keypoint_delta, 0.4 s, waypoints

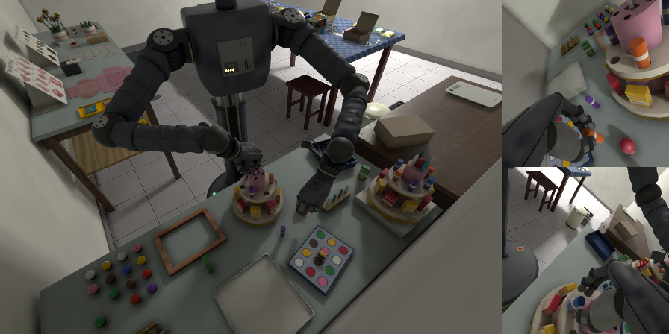R -41 571 537, -1 100 2, 78 0 63, 24, tips 14 27 125, 24 67 126, 6 66 125, -10 41 59, -22 40 54. L 146 652 424, 1 100 0, 72 0 69, 9, tips 15 -34 124, 24 -56 126, 6 -59 125, -10 -43 56, -22 -42 51. Base. Camera 740, -4 73 69, 100 5 0

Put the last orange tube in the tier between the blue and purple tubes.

R471457471495499499504499501t500500500i500500499m500501500r500500503l501498503 L483403505500499494516500503t502488496i498506498m500505498r499500500l500500500 B500500500
